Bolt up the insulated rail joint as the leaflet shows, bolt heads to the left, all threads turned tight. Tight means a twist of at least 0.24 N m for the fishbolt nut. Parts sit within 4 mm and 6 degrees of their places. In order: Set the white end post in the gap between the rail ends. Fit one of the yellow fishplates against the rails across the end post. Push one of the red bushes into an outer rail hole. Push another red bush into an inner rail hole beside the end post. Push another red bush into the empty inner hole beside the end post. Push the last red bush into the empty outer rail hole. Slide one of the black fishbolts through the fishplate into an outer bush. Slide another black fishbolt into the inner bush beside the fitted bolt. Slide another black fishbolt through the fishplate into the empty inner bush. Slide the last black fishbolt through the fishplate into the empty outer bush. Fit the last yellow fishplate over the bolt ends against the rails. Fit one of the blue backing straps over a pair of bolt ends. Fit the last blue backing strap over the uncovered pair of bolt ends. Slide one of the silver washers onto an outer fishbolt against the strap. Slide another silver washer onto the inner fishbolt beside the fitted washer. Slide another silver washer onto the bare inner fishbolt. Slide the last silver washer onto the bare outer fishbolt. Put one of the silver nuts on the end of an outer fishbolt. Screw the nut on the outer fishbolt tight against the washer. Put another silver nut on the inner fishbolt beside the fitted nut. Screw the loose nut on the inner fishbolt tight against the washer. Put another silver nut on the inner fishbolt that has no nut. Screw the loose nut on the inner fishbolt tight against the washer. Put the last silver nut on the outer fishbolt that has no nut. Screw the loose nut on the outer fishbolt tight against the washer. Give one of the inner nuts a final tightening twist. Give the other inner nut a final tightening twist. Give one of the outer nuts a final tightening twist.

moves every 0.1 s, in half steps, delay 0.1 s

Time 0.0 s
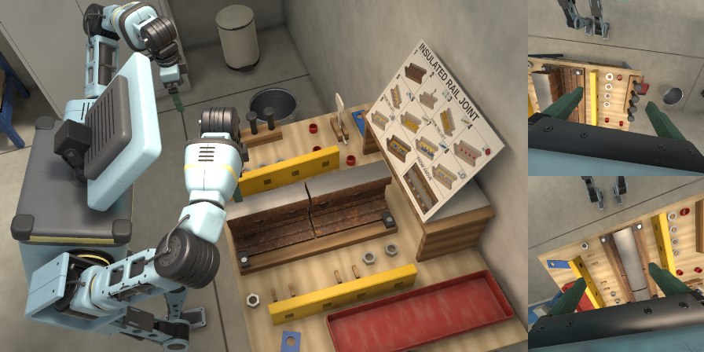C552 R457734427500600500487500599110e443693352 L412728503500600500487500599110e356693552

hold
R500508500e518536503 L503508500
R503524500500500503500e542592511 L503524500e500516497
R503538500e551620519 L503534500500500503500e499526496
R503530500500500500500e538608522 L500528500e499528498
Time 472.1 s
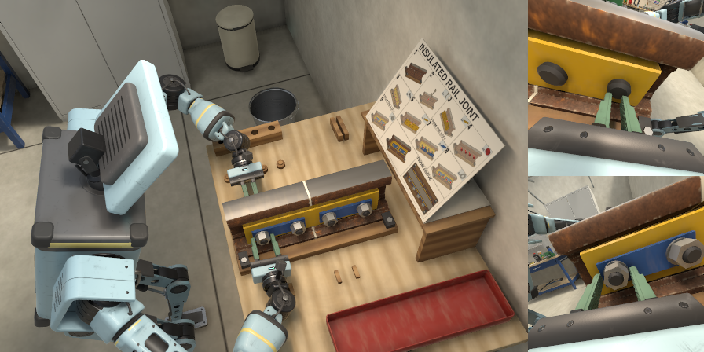C552 R465804424476500597597500524048e439779309 L457804452521543412403500477016e387765550

R504500499525502401473
R502500499515500439500
hold
R499500498500500497500
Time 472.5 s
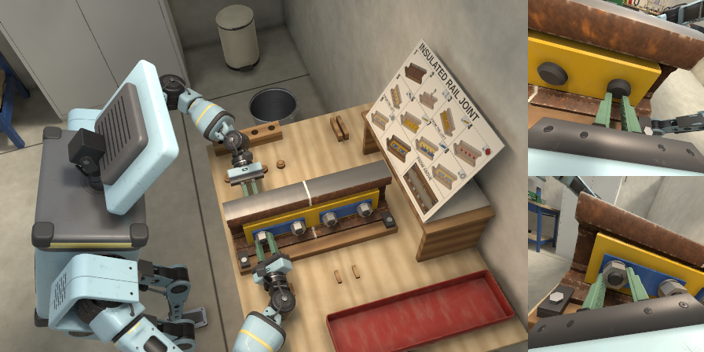C552 R466804424477500597580444519036e436785310 L457804452521543412403500477016e387765550

R499500498498500504500
R499502498494500524500
R497502497490500546500
R497500497486500554500
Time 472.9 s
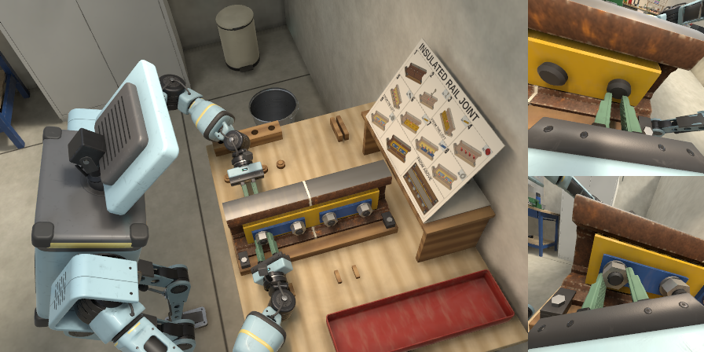C552 R465804424477500597586454521035e436784310 L457804452521543412403500477016e387765550

R497500497488500556500e511480498
R497500497486500557500
R497500497488500556500
R497500497490500549500
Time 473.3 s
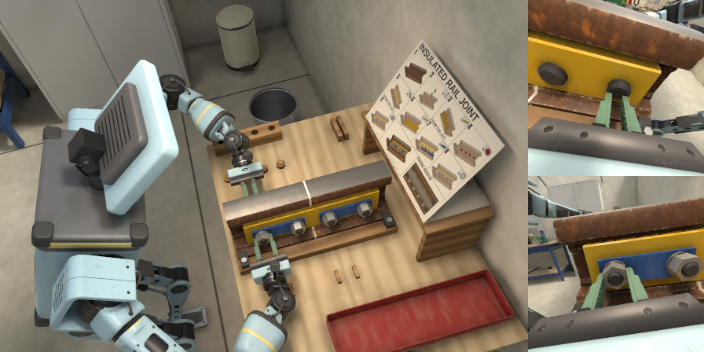C552 R465804424476501597597495524035e438780309 L457804452521543412403500477016e387765550

R497500497492500542500
R499500498495500525500
hold
hold
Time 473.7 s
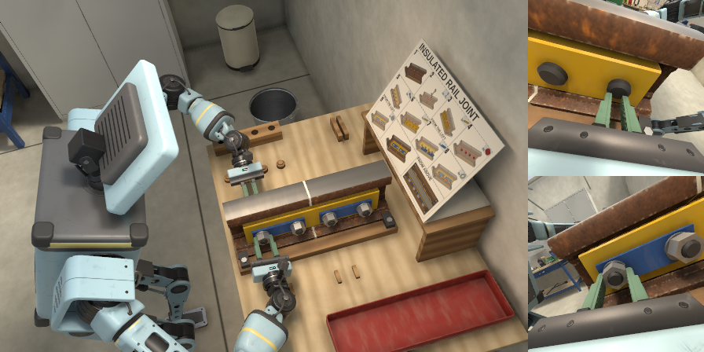C552 R465804424476501597595519523035e439778309 L457804452521543412403500477016e387765550

R499500498497500521500
R497498497493500538500
R497498497491500545500
R499498498491500545500
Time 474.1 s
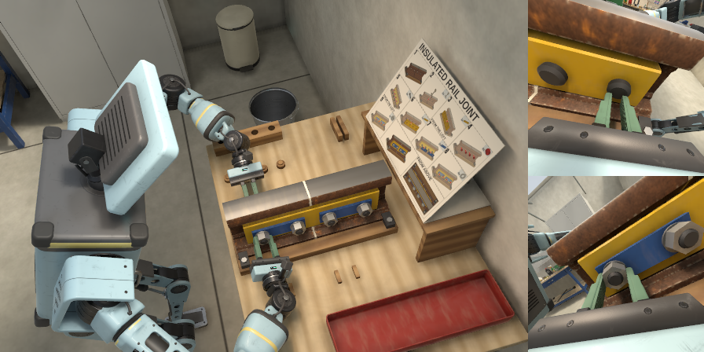C552 R465804424476501597591536522035e440778309 L457804452521543412403500477016e387765550

R499498498491502545500e508486501
R499498498492502542500
R499500498494500527500
hold
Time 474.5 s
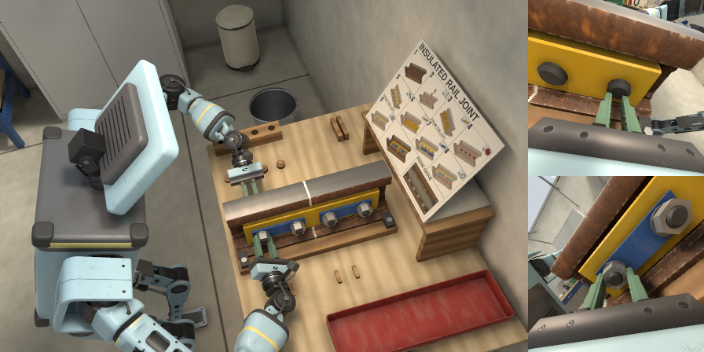C552 R465804424476500597578559519036e441775309 L457804452521543412403500477016e387765550

hold
R499500498498500504500 L489480533500500500503
R499500498500500500517 L478458575500500500528
L477438595
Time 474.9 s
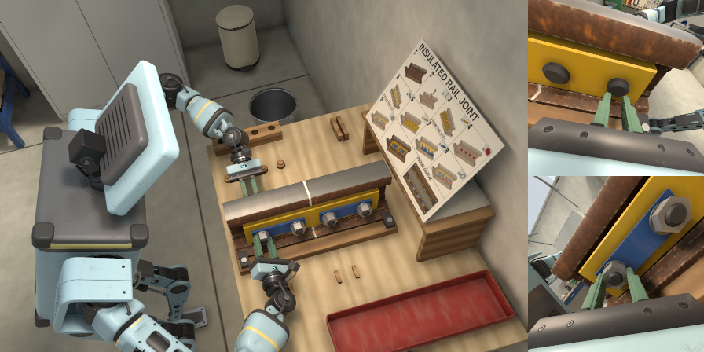C552 R465804424476500597578560519037e441775309 L455801457521543412403500477026e385764551

L477426589499500498537
L480420584e442454524
L482424577
L488452547
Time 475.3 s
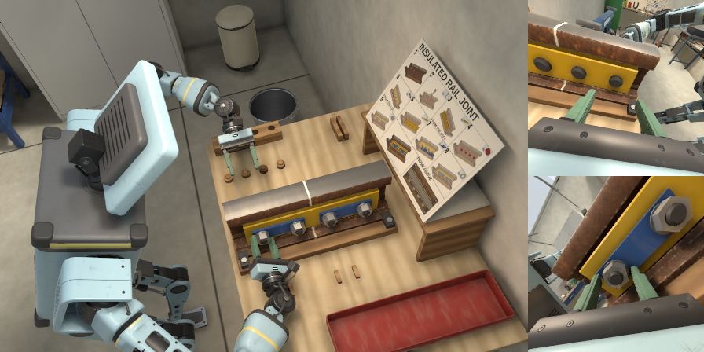C552 R464804424476500597578560519053e441775309 L451786477522542412403501476070e371755558

R500500497502500493500 L495486515
R507500483510502462500 L500500500
R514498464517502435500
R517478440515500441500
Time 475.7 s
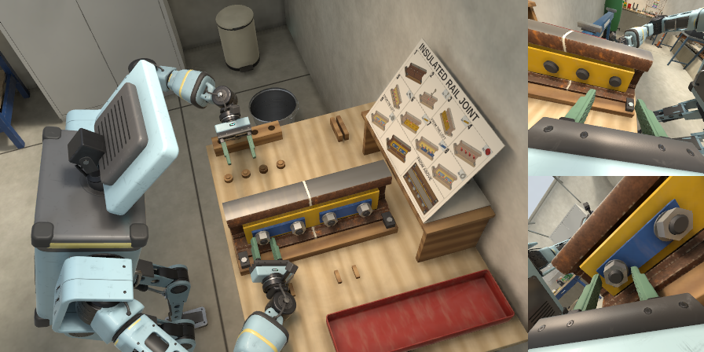C552 R465804421477500597588544521053e440775308 L450782481522542412403500476070e367752560

R525458428508500461500
R553466454506500471500e504476489
R583490491506500476500e533498535
R597516532506498479500e550520576
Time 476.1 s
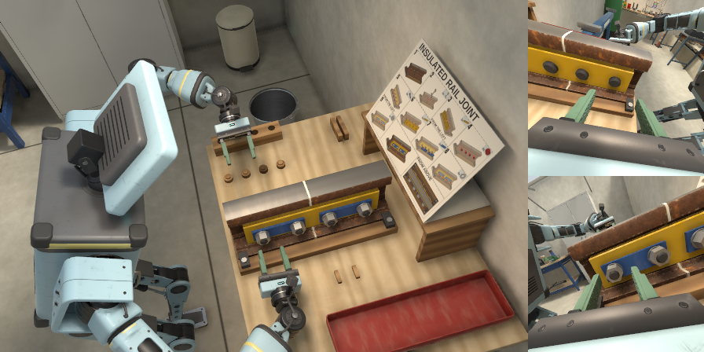C552 R474797410477500597596513523053e437772302 L449782480521542412403500476070e367753560

R594530556505500482500e553530600
R569530567504500489500
R542522567502500493500
R518512542500502494500
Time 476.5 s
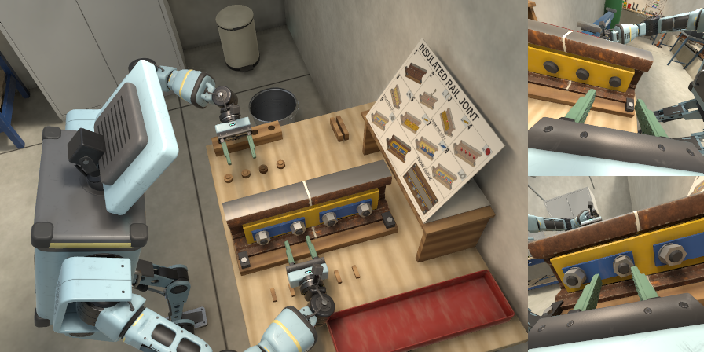C552 R492803421476500597597502524053e447777321 L450782481521542412403500476070e367752560

hold
R500500500
hold
hold
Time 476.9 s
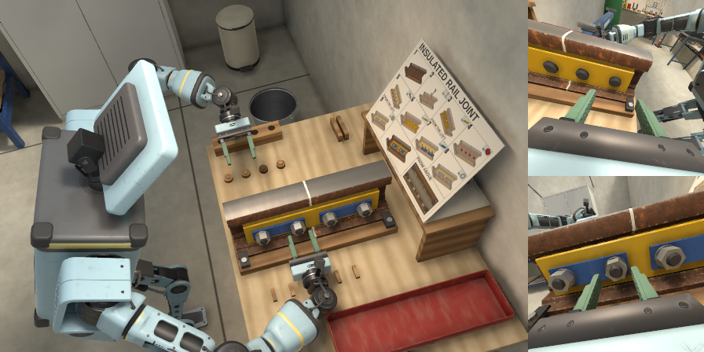C552 R493804425477500597597500523053e449779326 L450782480521542412403500476070e367752559

hold
R501500502
hold
R500500503
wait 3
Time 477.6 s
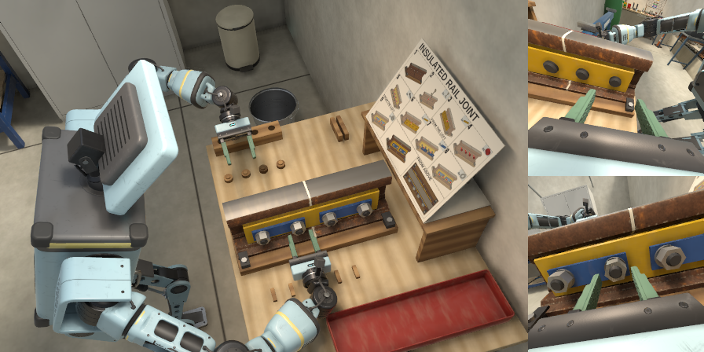C552 R493804425477500597597500523053e449779327 L450782481521542412403500476070e367752559

R496500511494500524500
R492500521490500546500
R491498526488500553500
R493500525488498550468
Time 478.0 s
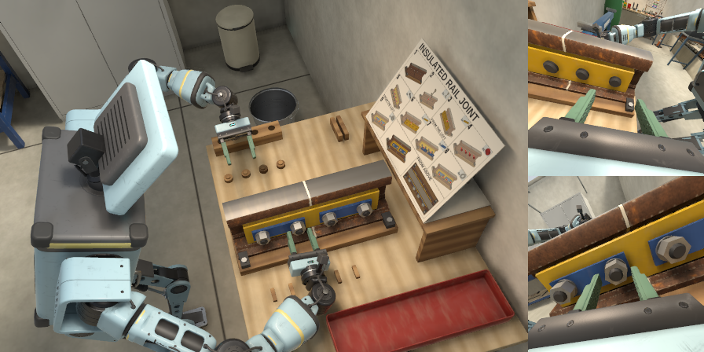C552 R492804428477500597595522523053e449778328 L450782481521542412403500476070e367752559

R496498514492498531500
R498500504496500511500
hold
hold
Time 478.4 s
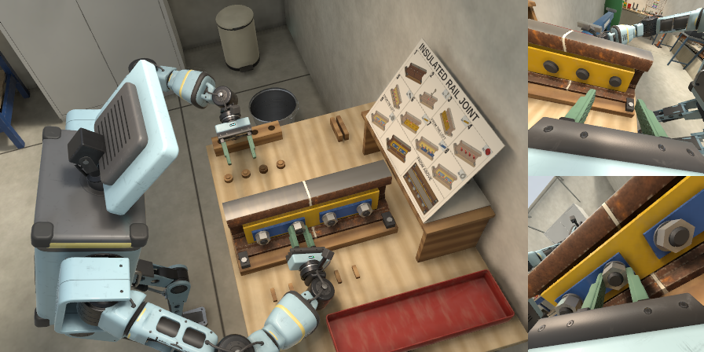C552 R491804431476500597589541522035e450778329 L450782481521542412403500476070e367752559

R499498498498500513500
R499498498494500524500e505488496
R499498498495500518500
hold
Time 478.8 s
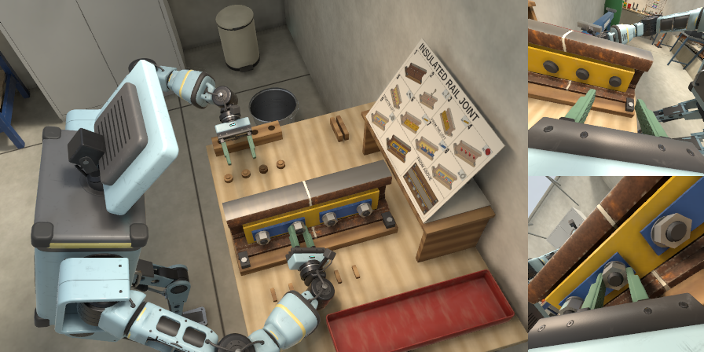C552 R491804431476500597585549521035e451777329 L450782481521542412403500476070e367752559

hold
R499498498496502520500
R499498498492502536500
R499498498490502540500
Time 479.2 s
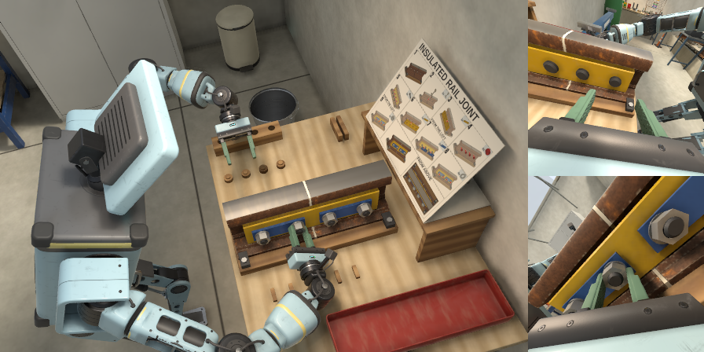C552 R491804431476500597580557520035e451776329 L450782481521542412403500476070e367752560

R499498498490500540500
R499498498494500529500
hold
hold
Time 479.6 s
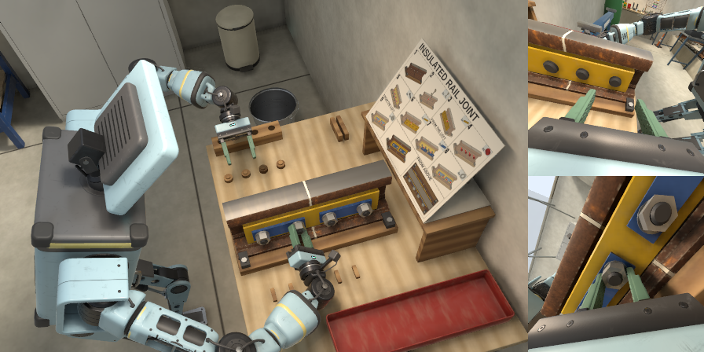C552 R491804431476500597568571517037e452775329 L450782481521542412403500476070e367752560

R500498500498502504500
R500498500500502500516
hold
hold
hold
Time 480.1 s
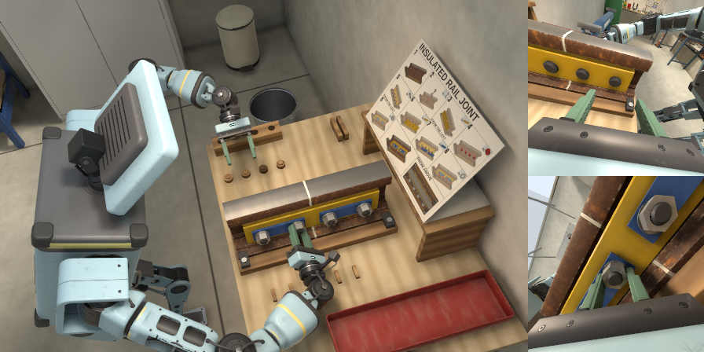C552 R491804431477500597569571517037e452775329 L450782481521542412403500476070e367752560

hold
hold
R500502497500500494500
R504502486508500464500
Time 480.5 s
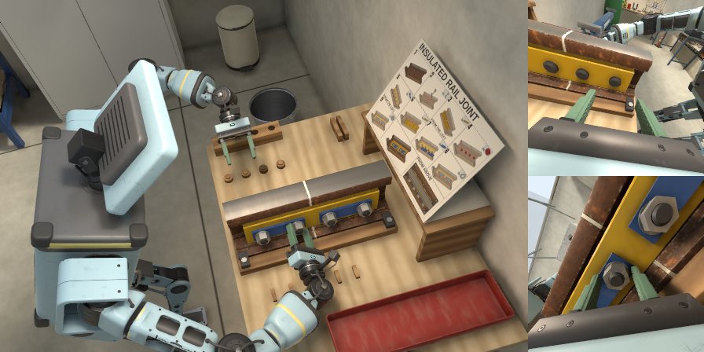C552 R491803431477500597569571517053e452775329 L450782481521542412403500476070e367752560

R507502475516500433500e491508487
R495492467518500426500e488504471
R477476464516500436500e478498450
R452452457512502453500e467484423
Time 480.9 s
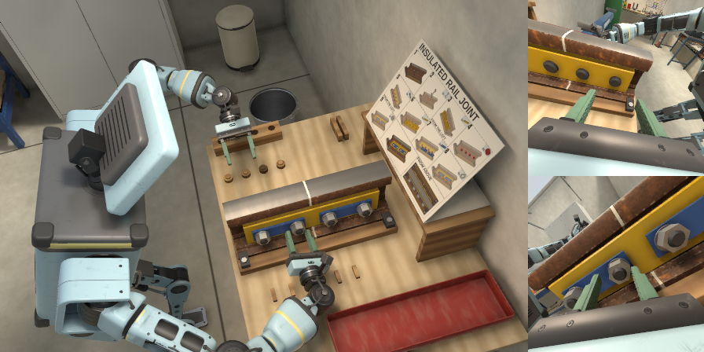C552 R491802425477500597592531522053e450776325 L450782481521542412403500476070e367753560

R431432451509502465500
R420426448508502472500
R424428452506500476500
R451454471504500486500
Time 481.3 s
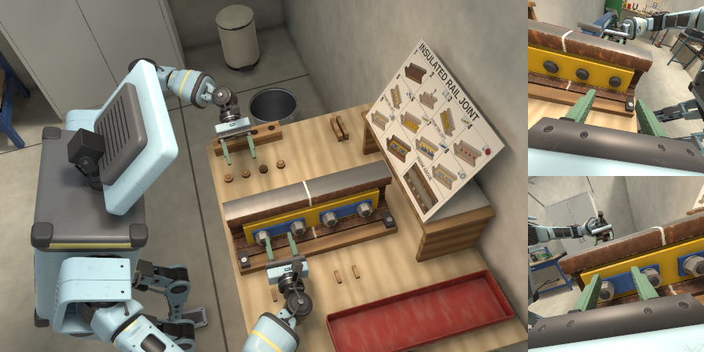C552 R476788415479500598598504521053e441771306 L450782480521542412403500476070e367752559

hold
R498500501500498500500
R501500502
hold
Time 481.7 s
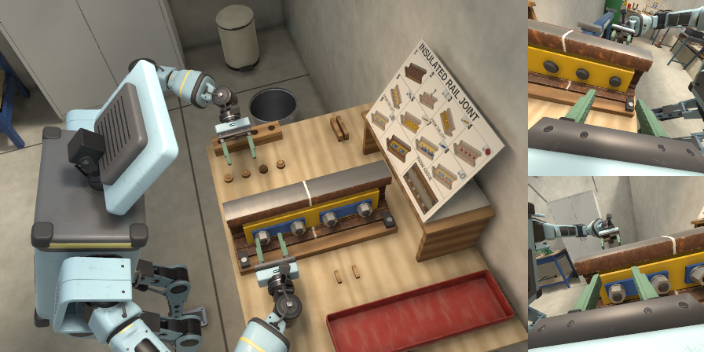C552 R472784413478500598598500522053e437768300 L450782481521542412403500476070e367752560

B501500500
B508500500
B520500501
B535499502
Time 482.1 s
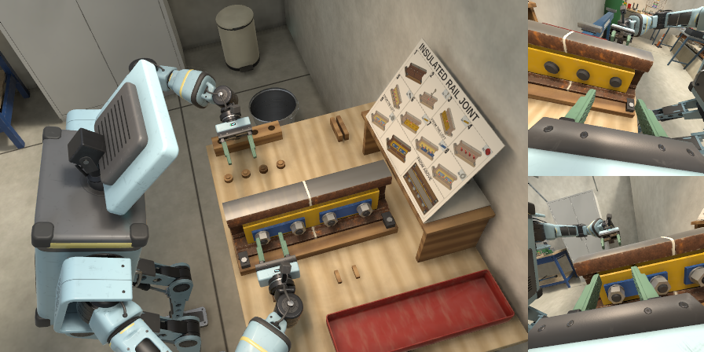C552 R473783413478500598598500522053e438768301 L451782481522542412403501476070e368752560

B547499502
B555499502
B559499502
B558498503
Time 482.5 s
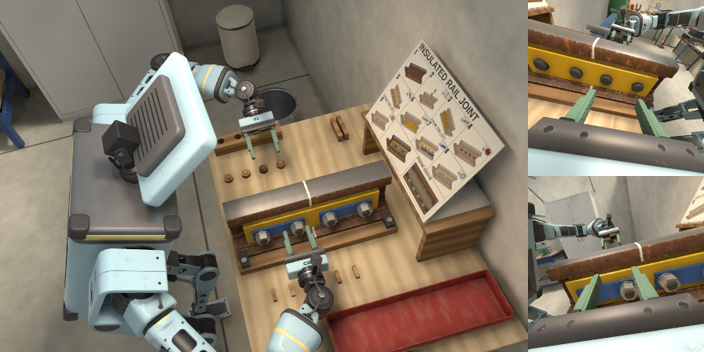C552 R494784418477500597597500523053e457768305 L472782486522542412403500476070e385752564

B553498502
B545499502
B534500501
B519500501
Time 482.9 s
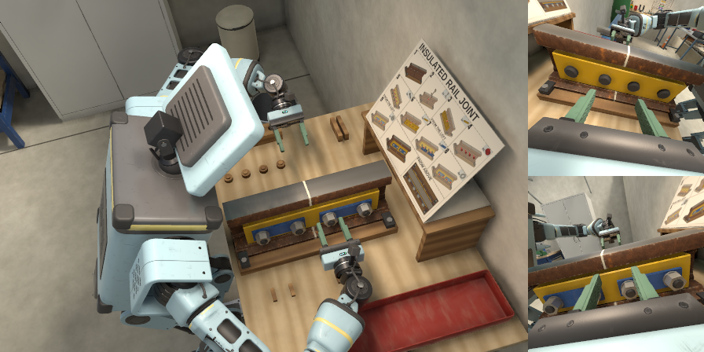C552 R518784424477500597597500523053e484768311 L495782492522543412403500475070e411752569

hold
L493496498500500500500
hold
hold
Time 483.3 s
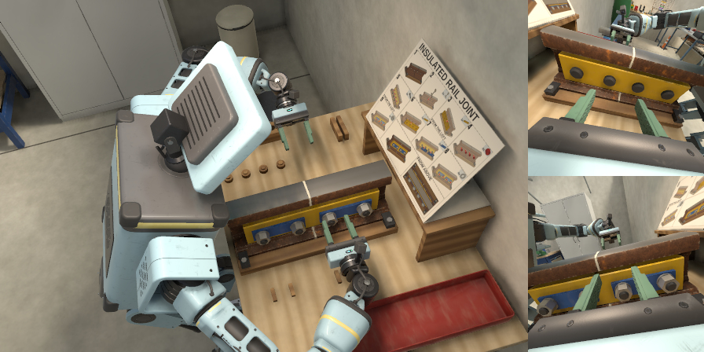C552 R518784424476500597597500524053e486768312 L495782492522542412403500475070e412752570

hold
hold
hold
hold
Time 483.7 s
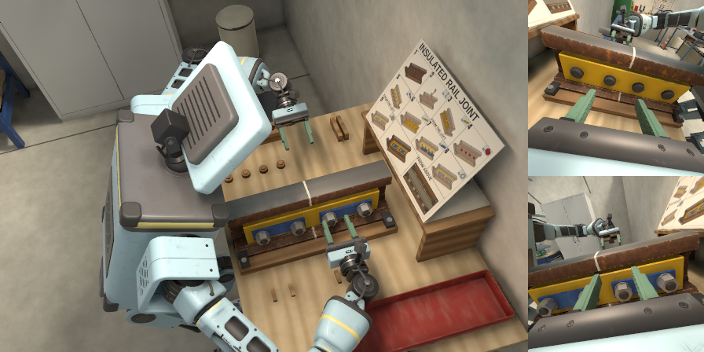C552 R519784424477500597597500523053e485768311 L496782492522542412403500475070e412752570

hold
R501552507
R500600516
R495600528
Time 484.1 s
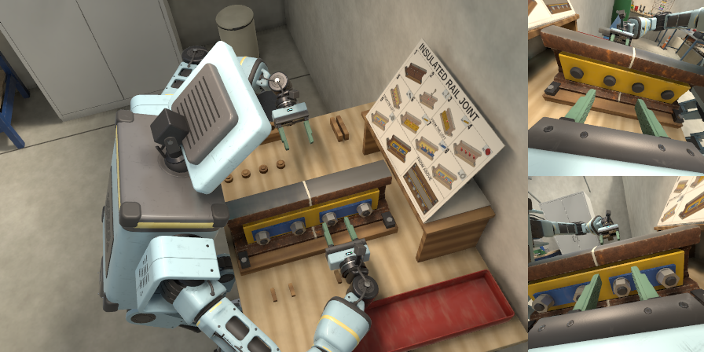C552 R519791425476500597597500524053e486770313 L496782492522542412403500475070e412752570

R495568536
R494536527
R498512510
hold
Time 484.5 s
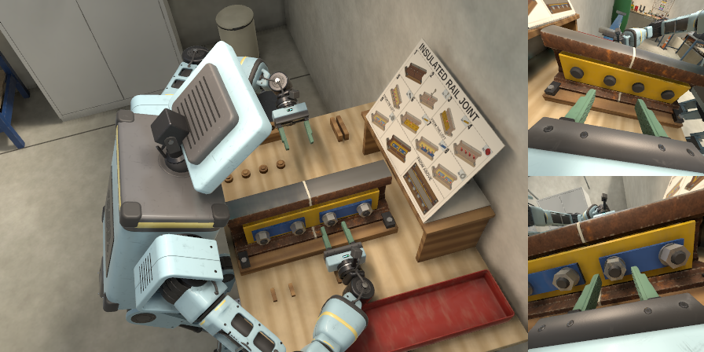C552 R518804431476500597597500524053e486780320 L496782492522542412403500475070e412752570

hold
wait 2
Re507486499
Re516472500
Re520466501
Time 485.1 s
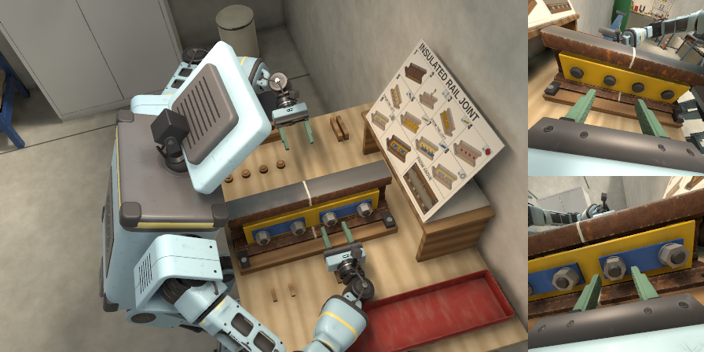C552 R518804431476500597597500524053e487779320 L496782492522542412403500475070e412752570

Re521466503
Re521464506
R498500501e519464507
Re521464508
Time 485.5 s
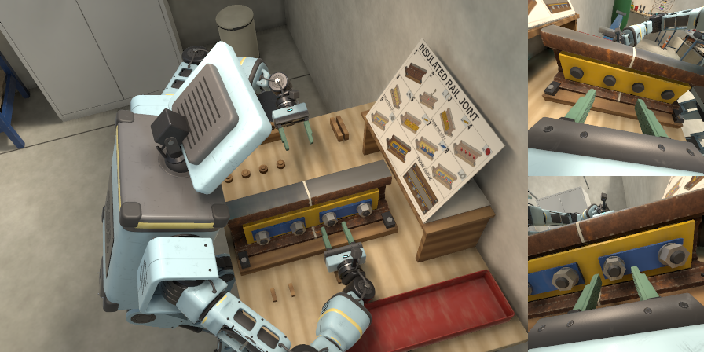C552 R518804431477500597597500523053e491771320 L496782492522542412403500475070e412752570

Re519466510
R500500500e518466511
Re519464513
Re519466515
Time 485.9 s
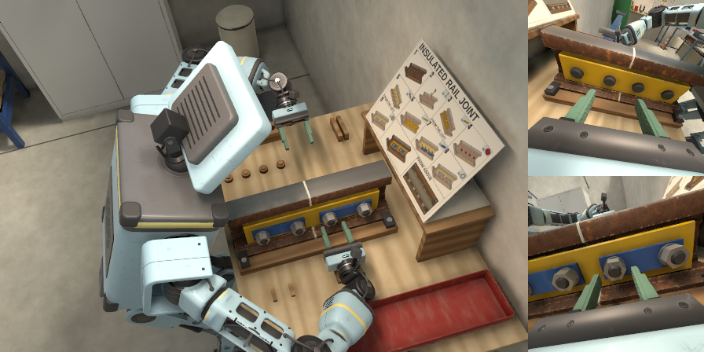C552 R518804431477500597597500523053e497762323 L496782492522542412403500475070e412752570

Re520466520
R500500500e520466523
Re520464523
Re518464524
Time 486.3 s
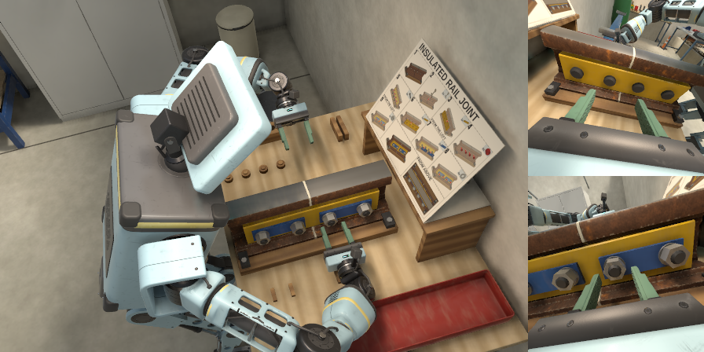C552 R518804431477500597597500523053e500756326 L496782492522542412403500475070e412752570

hold
hold
hold
hold
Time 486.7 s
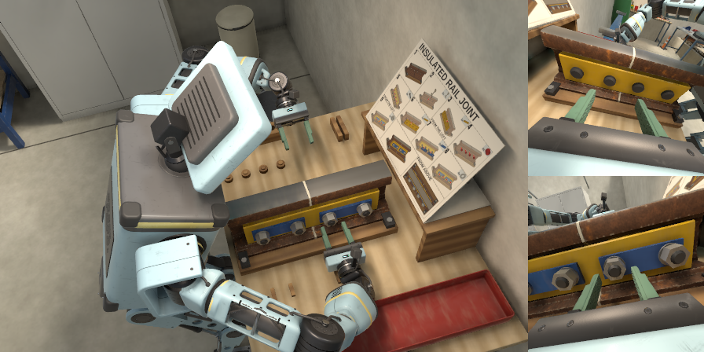C552 R518804431477500597597500523053e502751329 L496782492522542412403500475070e412752570

R497500508504500483500e496514495
R495500515508500467500e489530488
R495500518510500460500e486536483
R496498517510500460500e485540486
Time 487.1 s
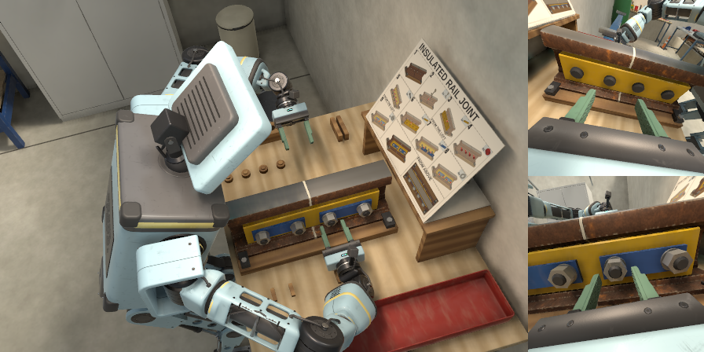C552 R517804433476500597596487523053e501755328 L496782492522542412403500475070e412752570

R495498518510500460500e485540489
R495498515510500462468e485536492
R497500508506500476500e490524495
hold
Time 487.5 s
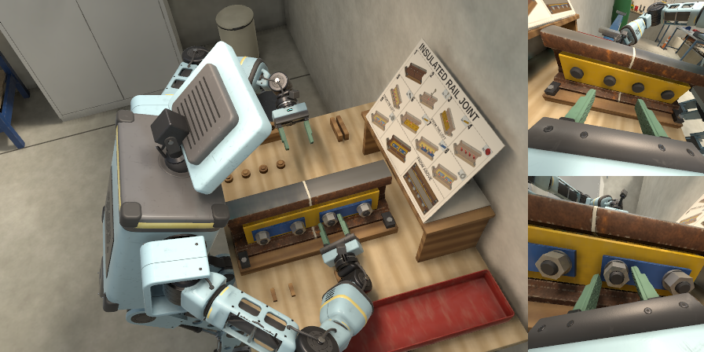C552 R516804437476500597588457522051e498763326 L496782492522542412403500475070e412752570

hold
R497502500500500503500
R497502500496500514500
R497502500494500524500e496506498
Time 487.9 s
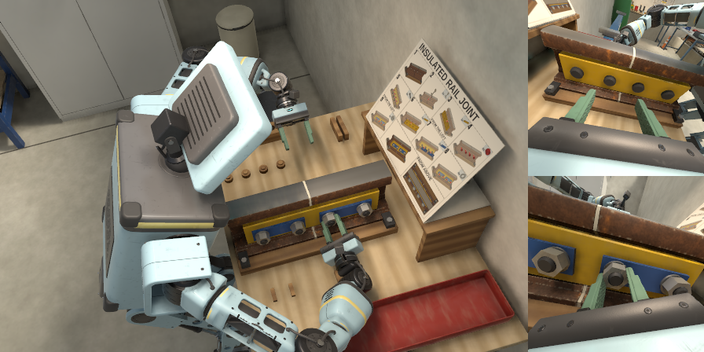C552 R517803437476500597586454521035e497764326 L496782492522542412403500475070e412752570

R497502500496500522500
hold
hold
hold
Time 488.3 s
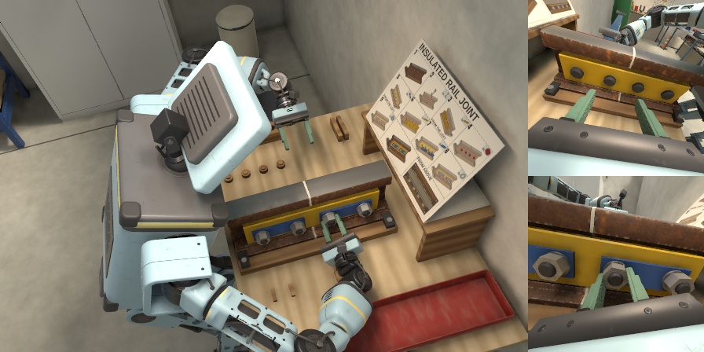C552 R516803437476500597590461522036e497765325 L496782492522542412403500475070e412752570

R497502500500500506500
R497502500500500500517
hold
hold
hold
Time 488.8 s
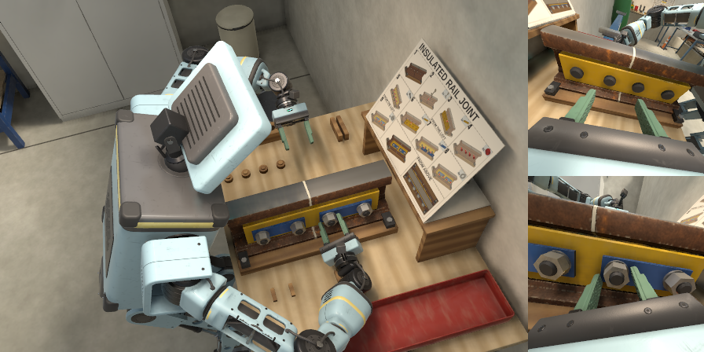C552 R516804437476500597589461522053e497765325 L496782492522542412403500475070e412752570

R502500496498500504500
R506496476496500517500
R512490453494500529500
R520470429494500529500
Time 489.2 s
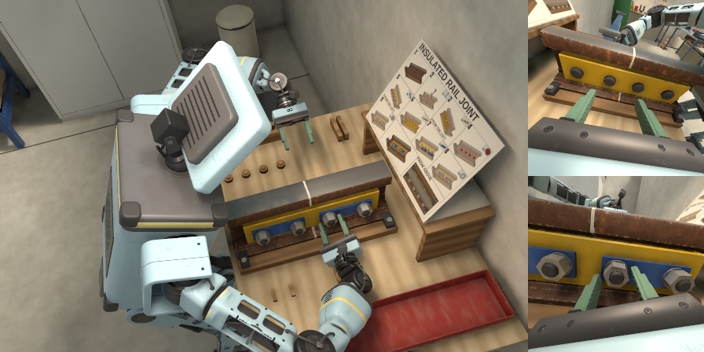C552 R517803435476500597591466522053e496764324 L496782492522542412403500475070e412752570

R532454424494500524500
R559474461494500521500e510472502
R586506510496500520500e539498556
R595526545496498520500e549520593
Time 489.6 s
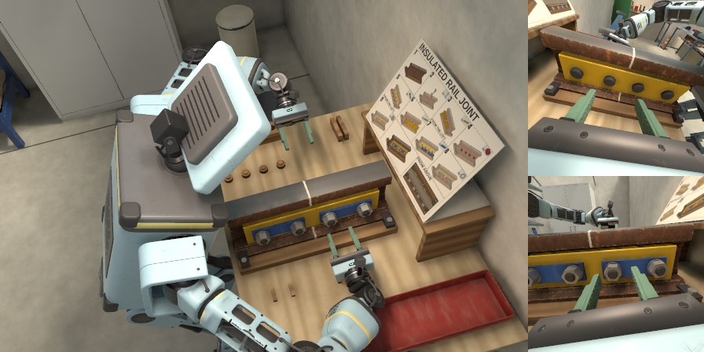C552 R524797422477500597596486523053e495757318 L496782492522542412403500475070e412752570

R590532557496500517500e544530605
R564528564496500511500e533530596
R536520562498502507500e522524574
R514512541
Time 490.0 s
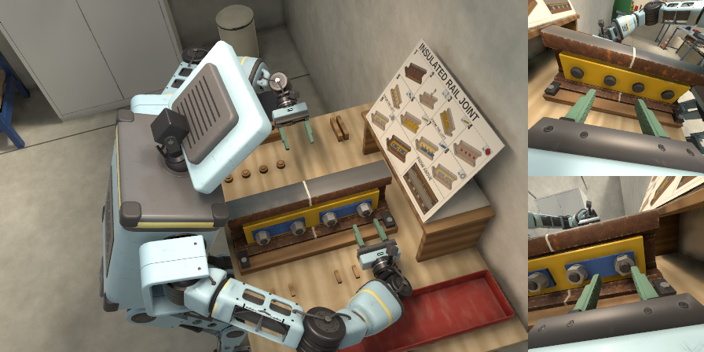C552 R543802432476500597597498524053e504762339 L496782492522542412403500475070e412752570

hold
hold
R502500499500500500500
hold
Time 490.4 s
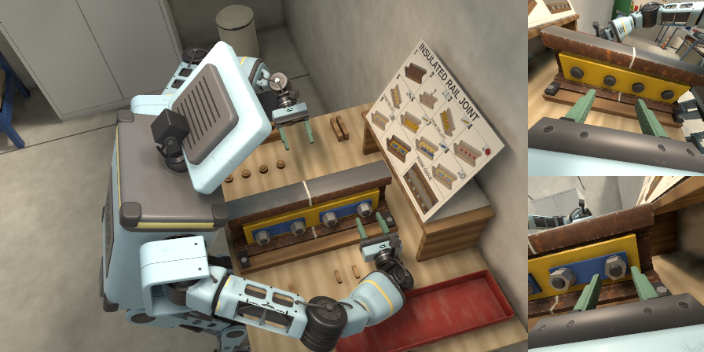C552 R544804437477500597597500523053e505764344 L496782492522542412403500475070e412752570

hold
R495498512496500522500
R491498524489500545500
R491498529487500552500
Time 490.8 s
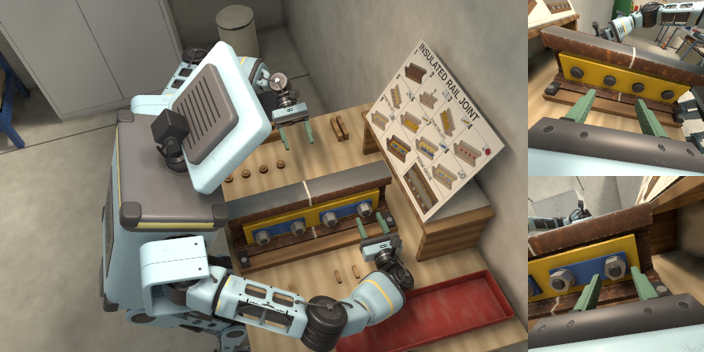C552 R544804438476500597597507523053e505764344 L496782492522542412403500475070e412752570

R491500526488500547468
R493500517492500531500
hold
hold
